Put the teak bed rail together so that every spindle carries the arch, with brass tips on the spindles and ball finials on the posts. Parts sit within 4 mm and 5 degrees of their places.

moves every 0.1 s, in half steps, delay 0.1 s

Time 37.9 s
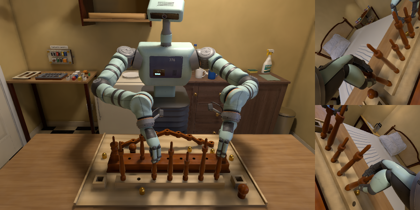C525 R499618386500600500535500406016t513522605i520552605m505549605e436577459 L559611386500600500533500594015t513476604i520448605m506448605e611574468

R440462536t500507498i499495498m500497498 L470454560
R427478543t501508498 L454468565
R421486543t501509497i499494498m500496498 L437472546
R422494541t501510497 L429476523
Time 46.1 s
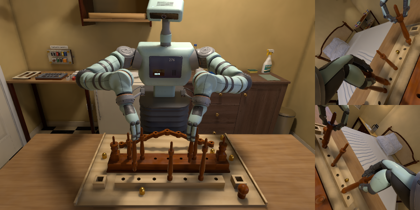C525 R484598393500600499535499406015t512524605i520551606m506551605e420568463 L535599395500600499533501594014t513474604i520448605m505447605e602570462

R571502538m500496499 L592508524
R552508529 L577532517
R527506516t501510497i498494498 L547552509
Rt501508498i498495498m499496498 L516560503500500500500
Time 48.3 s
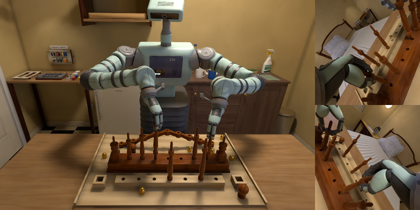C525 R501599411500600499535499406015t512524605i520551606m505551605e424569462 L556610412500600499533501594014t512474605i520448605m505447605e624576478

L498508500
R498500502
hold
hold
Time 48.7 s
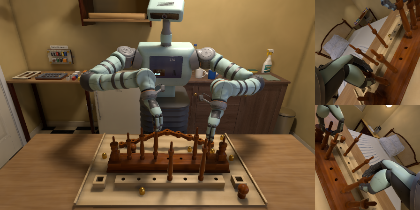C525 R501602412500600499535499406015t512524605i520551606m505551605e424570462 L556613413500600500533500594014t512474605i520448605m505447605e624577479

L500500502
L500502502
hold
hold
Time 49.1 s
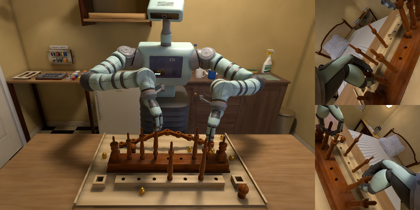C525 R501602412500600499535499406015t512524605i520551606m505551605e424570462 L556613413500600500533500594014t512474605i520448605m505447605e624578479

hold
R496514504498500498500 L498512502
R492530506498500496500 L496526504498500498500
R494526504 L496522504
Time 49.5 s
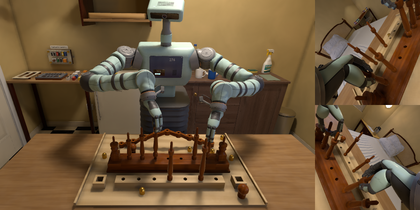C525 R501604412501600499535498406015t512524605i520551606m505551605e424571462 L556616413500600500533500594014t512474605i520448605m505447605e624578479

R498514502 L498512502
hold
R500498504 L500498502
hold
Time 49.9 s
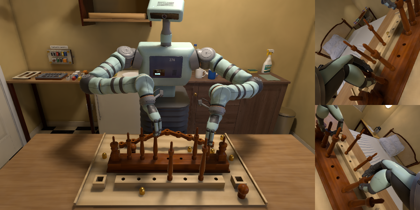C525 R500608412502600498535498406015t512524605i520551606m505551605e423574464 L556619413501600499533501594014t512474605i520448605m505447605e624581480

hold
R498498502t501507498i500496499m500497499 Lt501492497i499504499m500504498
Rt500502500i500499500m500499500 Lt500497500i500501500m500501500
Rt500499500i500501500m500501500 Lt500501500i500499500m500499500
Rt500499500i499501500m500501500 Lt500501500i500499500m500499500
Rt500498500i499502500m500502500 Lt500502500i500498500m500498500
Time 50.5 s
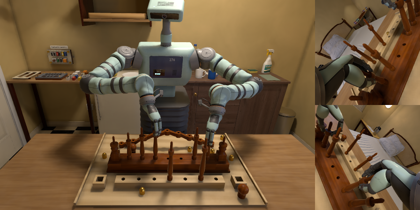C525 R500608413502600498535498406016t512523605i521551606m505551605e423574464 L556619413501600499533501594016t512475605i520447605m505446605e624581480

Rt500498500i500503500m500503500 Lt500502500i500497500m500498500
Rt500495500i500507500m500507500 Lt500506500i500494500m500495500
Ri500507500m500507500 Lt501506500m500495500
Rt501497500 Lt501504500i500496500
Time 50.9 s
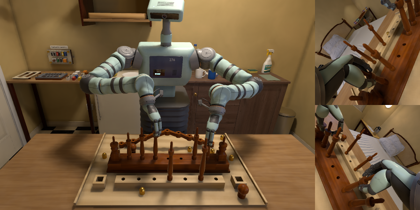C525 R500608413502600499535498406023t512520605i520556606m505556605e423574464 L556619413501600499533501594022t511478605i520444605m505443605e624581480

Rt501499500
hold
hold
R500492502t500499500i500501500m500501500 L498492502t500501500i500498500m500499500
R500466502t500498500i500503500m500503500 L498462502t500503500i500497500m500497500
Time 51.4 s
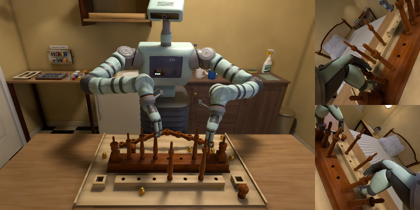C525 R500608413502600499535498406031t513517605i520561606m505560605e423574464 L556619413501600499533501594030t512482605i520440605m505439606e624581480

R496440502 L498428500
R478428503 L495410490
R458428503500500502500 L489406479
R440434502502500502500 L479416457502500500500
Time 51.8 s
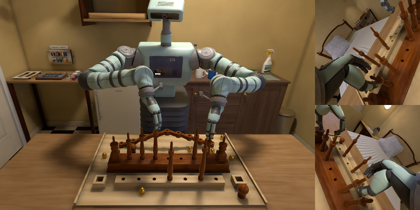C525 R500599413502600498535498406035t513516605i520563606m505563606e421568463 L556608412501600499533501594035t512484605i520437605m505437606e623573477

R432444500502500502500 L470430438
R432460500 L463448424
R440474500502500502500 L463466420
R464486502 L469496430
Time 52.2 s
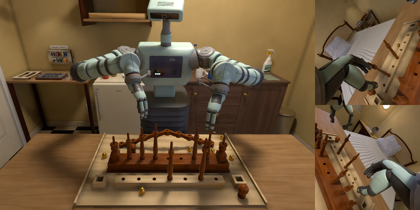C525 R485586413501600499535499406035t513516605i520563606m505563606e411560468 L550591399500600500533499594035t512485605i520437605m505437606e613565467

R490494503 L476520445
L488520471
hold
hold
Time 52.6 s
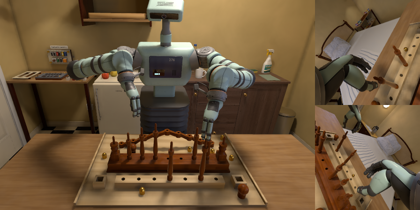C525 R480584412500600500535500406035t513516605i520563606m505563606e409559470 L544592386501600501533499594035t512485605i520437605m505437606e602565461

hold
hold
hold
L500516500500500502500
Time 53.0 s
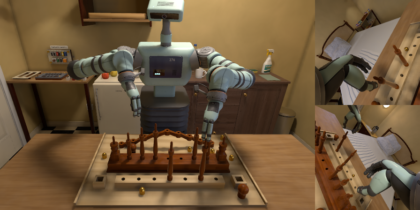C525 R480584413500600500535500406035t513516605i520563606m505563606e409559470 L544593387501600500533500594035t512485605i520437605m505437606e602566461

L500536500
L500548502
L500552504t500495500i500503500m500503500
L500540504t500493500i500505500m500506500
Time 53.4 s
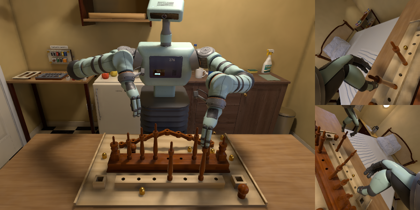C525 R480584412500600500535500406035t513516605i520563606m505563606e409559470 L544600386500600500533500594035t512485605i520437605m505437606e602570462

L502524504i500505500
L500510502t500494500i500505500m500506500
Lt500495500i500505500m500506500
Lt500495500i500505500m501506500
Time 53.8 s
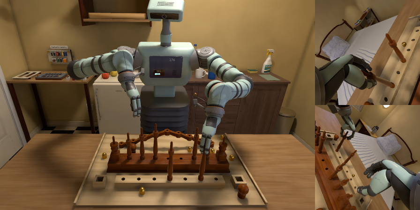C525 R480584412500600500535500406035t513516605i520563606m505563606e409559469 L544607386500600500533500594024t512478605i520442605m505442606e602573463

Lt500495500i500505500m501506500
Lt500499499i500505500m500501499
Lt500495499i499501500m500502499
Lt501491497i499502499m499504498
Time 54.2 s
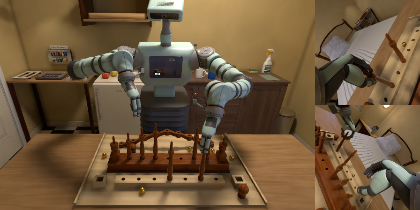C525 R480584413500600500535500406035t513516605i520563606m505563606e409559469 L544607386500600500533500594016t512476605i521447606m506447606e602573463

L502492504t501489497m500505498
L502474504i499503498
L496454504t501492498i499504499
L475446514
